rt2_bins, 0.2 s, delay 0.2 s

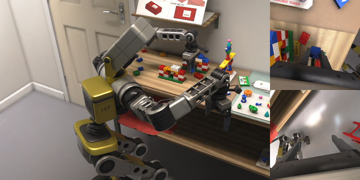R 291 -447 159, 0 0 -100, 0 -100 0, 110. L 517 65 82, 1 -1 -100, -90 -44 0, 31. Base. Camera -455 -1324 1074, 34 76 -55, 89 -45 -8

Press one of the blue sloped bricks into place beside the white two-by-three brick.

0 128 128 128 128 128 128 0 120 132 133 128 128 132 207 128 128 128
